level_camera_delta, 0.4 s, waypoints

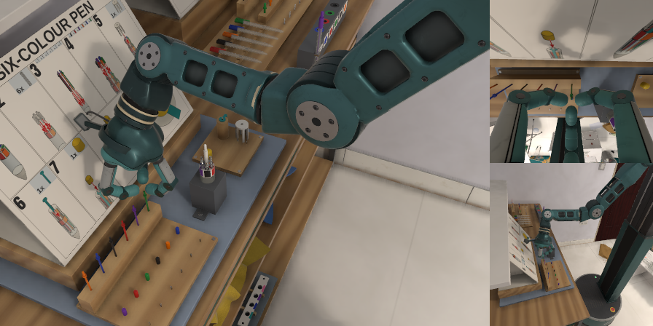R -169 642 546, 0 100 0, 81 0 59, 13, tips 0 -15 136, 13 8 136, -13 7 137. Base. Camera 760, 0 73 69, 100 0 0

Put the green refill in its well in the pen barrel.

R501517500500500500501t500500500i500500500m500500500 B500500500
